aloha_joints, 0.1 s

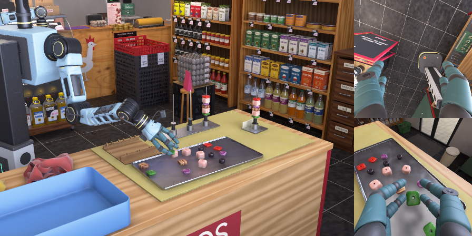R joints -10 13 98 95 36 -68 55, 76 -766 107, 37 -66 -65, -87 -50 0, 26, tips 19 -21 131, 19 21 131, -19 23 132, -19 -22 132. L joints 123 75 -111 111 102 -98 126, 419 341 303, 0 0 -100, 0 -100 0, 112, tips 19 66 131, 19 -66 131, -19 -66 131, -19 66 131. Torso joints 822. Base. Camera -1122 -1576 751, 79 52 -34, 55 -84 0
[2.154, 1.302, -1.930, 1.936, 1.784, -1.710, 2.192, 1.00, 0.019, 0.066, 0.131, 0.019, -0.066, 0.131, -0.019, -0.066, 0.131, -0.019, 0.066, 0.131, -0.177, 0.233, 1.705, 1.665, 0.630, -1.192, 0.961, 0.23, 0.019, -0.021, 0.131, 0.019, 0.021, 0.131, -0.019, 0.023, 0.132, -0.019, -0.022, 0.132, 0.822, 0.000, 0.000, 0.000]

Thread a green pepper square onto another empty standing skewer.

[2.153, 1.303, -1.930, 1.935, 1.784, -1.709, 2.191, 1.00, 0.019, 0.066, 0.131, 0.019, -0.066, 0.131, -0.019, -0.066, 0.131, -0.019, 0.066, 0.131, -0.044, 0.181, 1.561, 1.849, 0.360, -1.224, 1.210, 0.23, 0.019, -0.021, 0.131, 0.019, 0.021, 0.131, -0.019, 0.019, 0.131, -0.019, -0.018, 0.131, 0.822, 0.000, 0.000, 0.000]
